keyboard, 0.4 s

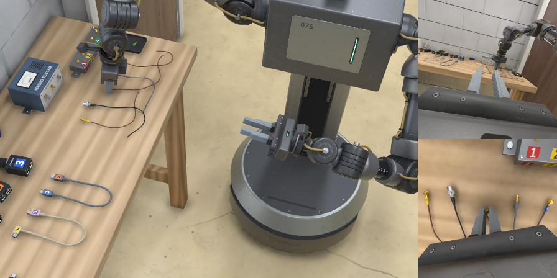R -290 1344 1201, -17 98 0, -1 0 100, 8. L 104 1248 980, -95 -17 26, 26 0 97, 24. Camera 1358, 0 80 60, 100 0 0

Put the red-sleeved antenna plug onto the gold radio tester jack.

R> r15 k1 e1 x3
